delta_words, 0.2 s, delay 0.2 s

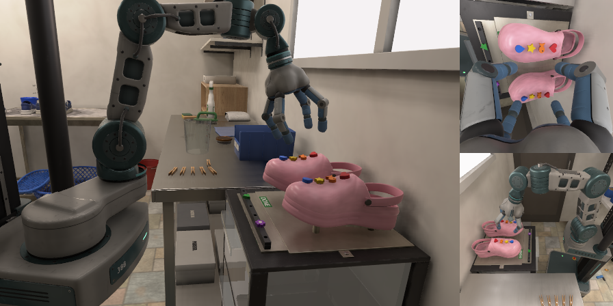R 176 143 734, 34 94 -6, 75 -31 -59, 100, tips 0 -60 157, 59 0 158, 0 59 157, -59 0 157. Base. Camera 366, 1 27 96, 100 -3 0

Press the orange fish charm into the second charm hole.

done
